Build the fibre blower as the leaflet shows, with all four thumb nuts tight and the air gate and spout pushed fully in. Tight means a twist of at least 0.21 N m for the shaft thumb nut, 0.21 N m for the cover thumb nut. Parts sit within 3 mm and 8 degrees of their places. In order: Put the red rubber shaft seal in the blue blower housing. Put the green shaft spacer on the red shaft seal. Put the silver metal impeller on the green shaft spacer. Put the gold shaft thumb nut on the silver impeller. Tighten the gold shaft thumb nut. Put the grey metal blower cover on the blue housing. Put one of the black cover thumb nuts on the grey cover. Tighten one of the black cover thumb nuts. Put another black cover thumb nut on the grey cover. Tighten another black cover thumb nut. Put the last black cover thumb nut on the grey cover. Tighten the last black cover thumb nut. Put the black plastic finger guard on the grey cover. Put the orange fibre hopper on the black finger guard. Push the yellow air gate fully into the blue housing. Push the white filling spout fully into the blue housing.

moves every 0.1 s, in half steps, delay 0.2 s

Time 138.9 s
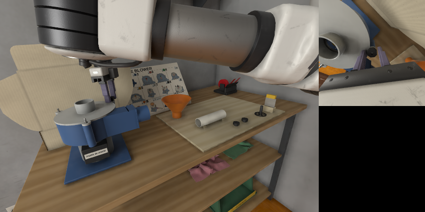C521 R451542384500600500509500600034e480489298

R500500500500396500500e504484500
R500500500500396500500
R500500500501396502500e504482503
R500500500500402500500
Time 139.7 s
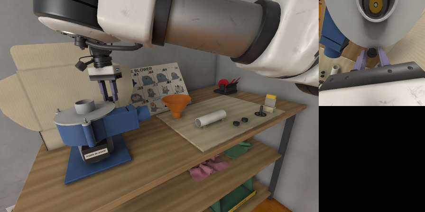C521 R451542384500600500405500530034e482483299

hold
hold
hold
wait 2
R502500499500508500500
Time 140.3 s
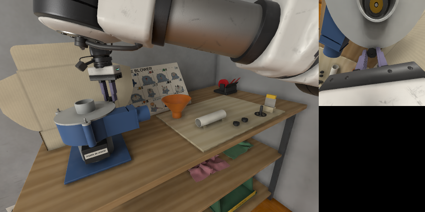C521 R451542384500600500405500530025e482483299

R502500499500544500500e500500500
R502500499500582500500
R500500500500600500500
R502500499500604500500e496514500
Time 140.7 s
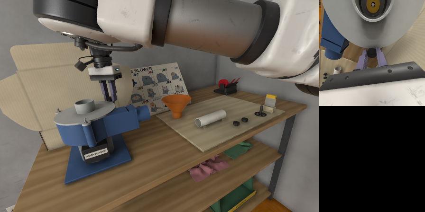C521 R451542384500600500410500543025e482483299

R502500499500606500500
R502500499499606498500e497512499
R502500499501604497500
R502500499501604497500e496516497
